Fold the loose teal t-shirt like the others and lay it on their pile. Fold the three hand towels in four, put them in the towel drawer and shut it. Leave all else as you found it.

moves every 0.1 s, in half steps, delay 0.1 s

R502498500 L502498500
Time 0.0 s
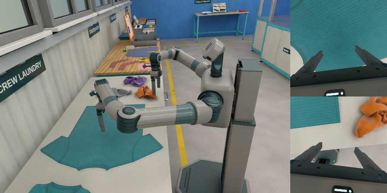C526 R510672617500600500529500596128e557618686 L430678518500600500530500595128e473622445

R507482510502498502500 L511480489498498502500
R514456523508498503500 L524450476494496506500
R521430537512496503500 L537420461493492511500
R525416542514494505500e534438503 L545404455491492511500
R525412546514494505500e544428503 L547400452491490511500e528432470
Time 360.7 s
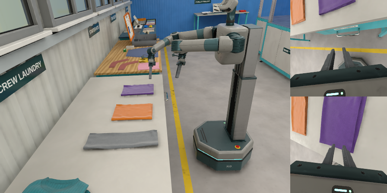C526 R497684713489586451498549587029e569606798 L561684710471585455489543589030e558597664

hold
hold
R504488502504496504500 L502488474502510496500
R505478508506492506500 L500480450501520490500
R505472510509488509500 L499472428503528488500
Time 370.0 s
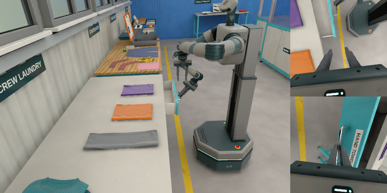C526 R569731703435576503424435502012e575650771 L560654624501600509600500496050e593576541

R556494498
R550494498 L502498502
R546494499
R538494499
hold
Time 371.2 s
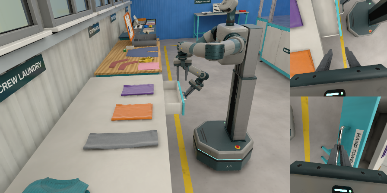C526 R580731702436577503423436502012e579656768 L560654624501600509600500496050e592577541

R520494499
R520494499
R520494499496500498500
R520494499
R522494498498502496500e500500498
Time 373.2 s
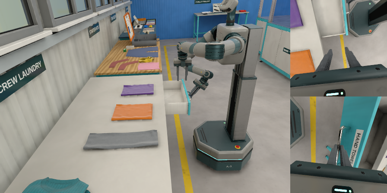C526 R593731702440580503420440503012e583661766 L560654624500600509600500496050e592576541

R522496498496500498500
R522496498496500496500e502502498
R520496499
R520496499
R520496499498502498500
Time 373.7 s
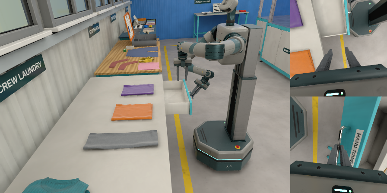C526 R596731702442581502419442503012e584663766 L560654624501600509600500496050e592577541

R522496498498502496500
R522496498
R520496499
R520496499
R522496498496502496500
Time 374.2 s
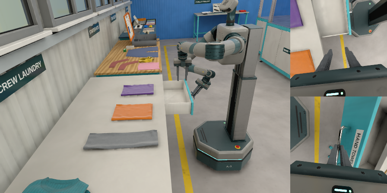C526 R599731702443582503418443503012e585664765 L560654624500600509600500496050e592577541

R522496498
R522496498
R522496498
R522496498496500496500
R522496498
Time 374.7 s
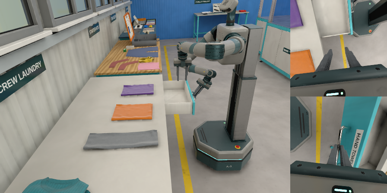C526 R602731702444583502417444503012e587666764 L560654624500600509600500496050e592577541

R520496499
R520496499498502498500
R522496498498502498500
R522496498498502496500e504504496
R522496498e504502496
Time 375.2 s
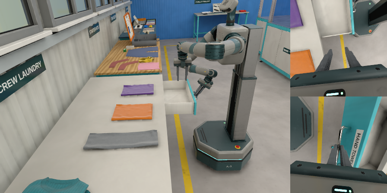C526 R606731701446584502416446503012e588667764 L560654624500600509600500496050e592577541

R522496498
R522496498496502496500
R522496498
R520496499
R520496499
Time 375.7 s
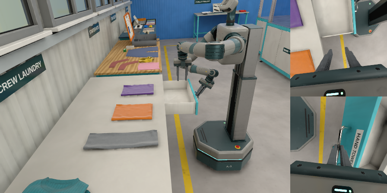C526 R609731701447585502415447503012e589668763 L560654624500600509600500496050e592576541

R522496498496502496500
R522496498
R522496498
R520496499
R522496498498502496500
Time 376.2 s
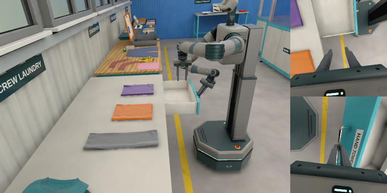C526 R612731701448586502414448503012e591670762 L560654624501600509600500496050e592576541

R522496498e502504496
R522496496496502496500e489496483
R522496496e476486468
R520496497496502496500e467476456
R520496497e467474456
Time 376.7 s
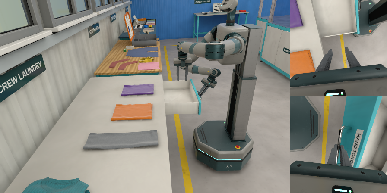C526 R616731701450586502414450503012e589669758 L560654624500600509600500496050e592576541

R520496499e475480464
R520496499e484488471
R522496498496500496500e488492477
R522496498e490492479
R522498496e490492479
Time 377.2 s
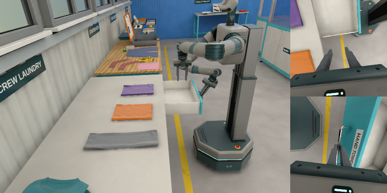C526 R619731701451587502413451503012e585666751 L560654624500600509600500496050e592577541

R520498497498502496500e492492477
R520498497e492492479
Re493494486
hold
hold
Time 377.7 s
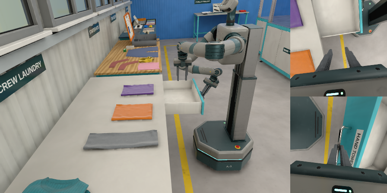C526 R621731701453588502412453503012e584665747 L560654624500600509600500496050e592576541

hold
R506498498
R512498497496502498500
R516498497496502496500
R522498496496502494500
R522498496
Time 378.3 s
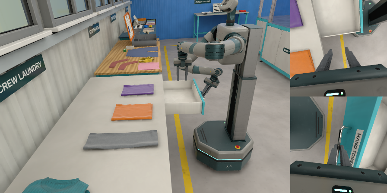C526 R623731701453588502412453503012e585666746 L560654624500600509600500496050e592576541

R522498496496502494500
R522498496496502494500
R522498496496502494500
R522498496496502494500
R522498496496502494500
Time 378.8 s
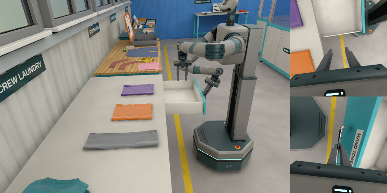C526 R626731701456590502410456503012e586667746 L560654624500600509600500496050e592576541

R524498496
R502498502500500500500
hold
hold
hold
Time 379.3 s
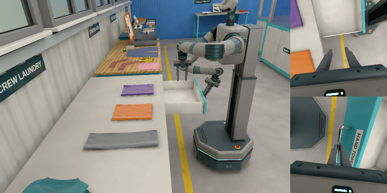C526 R626731701456590502410456503012e586667747 L560654624500600509600500496050e592576541

hold
hold
R504498500500500500504e491492489
R504498502500500500510e484486477
R504496502500502500508e484484473
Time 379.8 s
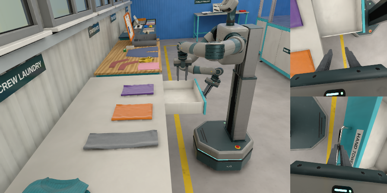C526 R626731701456590502410456503022e586667745 L560654624500600509600500496050e592576541

R502496502500502500505e486484479
R502496502e489488485
R504496502500500500500e491490489
hold
hold
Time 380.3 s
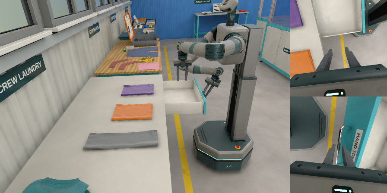C526 R627730701456590502410456503027e584665742 L560654624500600509600500496050e592576541

hold
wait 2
R504490502499500490500
R508482501499500480500
R510472501498500472500
R510470501498500470500
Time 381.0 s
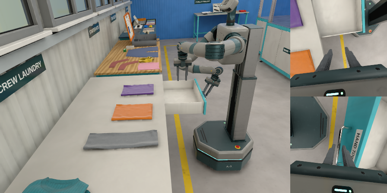C526 R627728701462592502408462503027e581662745 L560654624500600509600500496050e592576541

R508468501498500468500
R506466502500500468500
R504462502500500468500e457442545
R504460500498500468500e459438547
R502456500497500466500 L500498502
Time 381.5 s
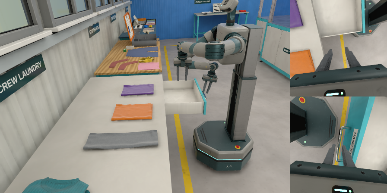C526 R628722701483598501402483503027e574652753 L560654624500600509600500496050e592576541

R502454500497500466500
R502450502497500466500 L498498502
R502448502499500466500 L498498502
R500448502500500468500 L496498502
R494450500498500472500 L492500505
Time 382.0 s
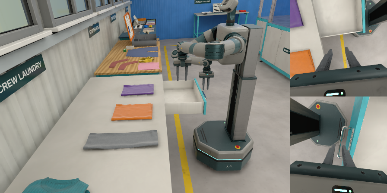C526 R628712701506600500400506503027e567639763 L559654624500600509600500496050e592576541

R470452506499502480500 L481504509
R443452510499502488503 L469510514
R419458512500500496500 L461514521
R409464511500500500505 L462516523498500500500
R404472507 L466514523496500500500
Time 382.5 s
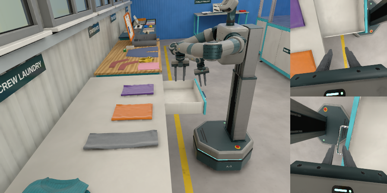C526 R619703702517599500402517504035e563624774 L554656626501600509600500496050e587577544

R404476505498500504506e493430541 L472512522494500502500
R402482505 L476510522492500503500
R400484505500500506506 L476510524492500503503
R398486506 L476510524492500501500
R396486504500500506505 L476512524492500501500
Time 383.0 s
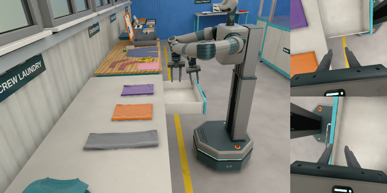C526 R599699703515599500401515504047e562611781 L548659631500600505600500496053e580577551

R396484504 L474514524492500501500
R396482504498500506500 L472514526492500501500e461498545
R398480504 L464516529e463500543
R398478504500500506500 L458516531
R400474501500500506500 L452518534
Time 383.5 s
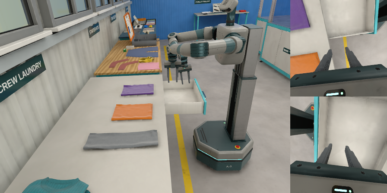C526 R578696704512599499401512504052e562604785 L541662636500600500600500496053e573577560

R400470499501500508500 L446520534500500502500
R402470497e493466492 L440522534
R402470497500500506500 L437524537
R402472497500500506500 L435524537
R404476497500500506500 L435524537
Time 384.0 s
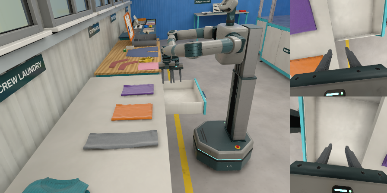C526 R557691703509600500400509504052e561598783 L530667642500600500600500496053e566581570

R404482497499500508500 L436526535e468518555
R406486497 L438526533
R406492499500500506500 L440524530
R406494499 L442524528
R408498497500500504500e490502467 L444526528
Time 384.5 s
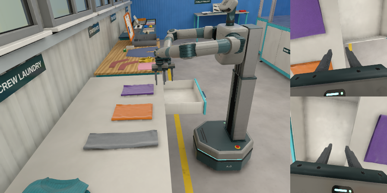C526 R538688703506600500400506503052e560596779 L516672649500600500600500496053e560585580

R410498497e489500465 L444528526
R412500498500500504500 L446528526
R414500498500500506500 L446528526
R414500498 L446526524
R416500498 L446526524
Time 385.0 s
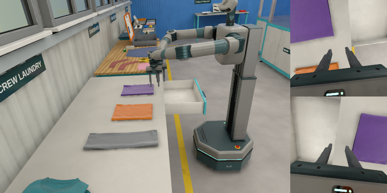C526 R519688702504600500400504503052e558597772 L505678654501600500600499496053e555590591

R416502498 L448528524
R418502498500502504500 L448528524e483526565
R420504498 L449528522
R422506498500500506500 L449528522
R422508498 L451528520
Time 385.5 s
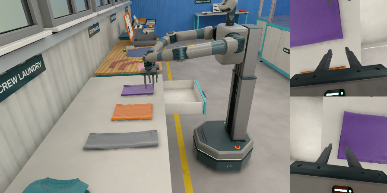C526 R502689702503600500400503504052e556600762 L494684659501600500600499496053e552595602

R422508498 L451530520
R422508498500500504500 L449530520
R426510497 L453528517
R448506500 L467520512
R472504500500500504500
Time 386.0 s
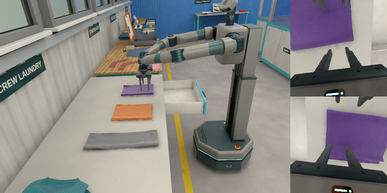C526 R486691701501600500400501504052e555605746 L483691663501600500600499496053e551602616

hold
hold
hold
hold
hold
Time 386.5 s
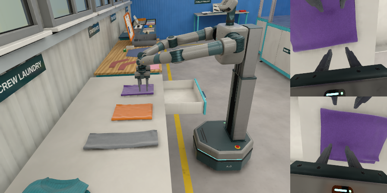C526 R483692701500600500400500504052e555605744 L482692663500600500600500496053e551602617

R504496500
R506496500 L504498498
hold
hold
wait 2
B503498500
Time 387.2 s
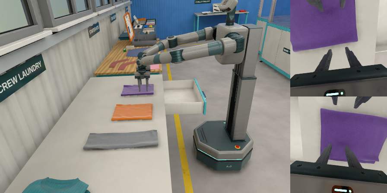C526 R483691701500600500400500504052e555605745 L482692663500600500600500496053e551602617

B512492499
R504498502 B522484498
B530479498
R499504508 B532478497
B527481497
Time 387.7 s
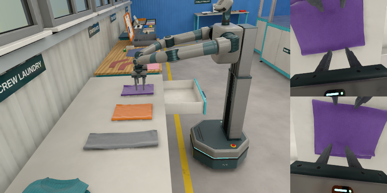C526 R472692711500600500400500504052e544605754 L470692673500600500600500495053e539603627

B516488499
hold
hold
hold
hold
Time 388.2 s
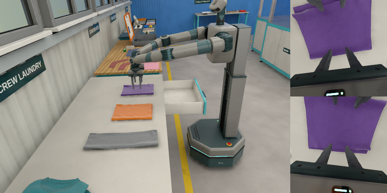C526 R469690714499600500400499504052e540605758 L467691676499600500600501495053e535602628

hold
hold
hold
hold
hold
